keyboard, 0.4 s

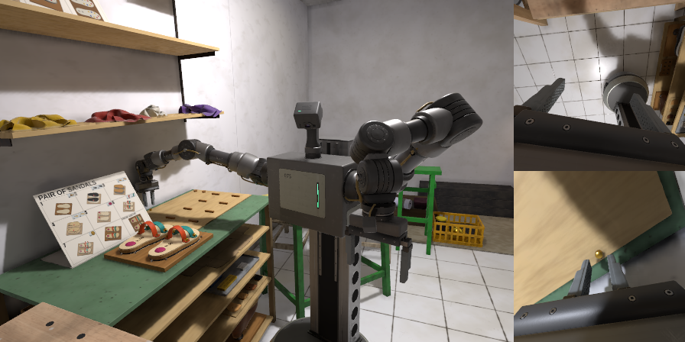R -609 520 1650, 0 100 0, -75 0 -66, 28. L 247 377 648, 0 100 0, -72 0 69, 110. Base. Camera 568, -1 22 98, 100 5 0

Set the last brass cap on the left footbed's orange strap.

R> f21
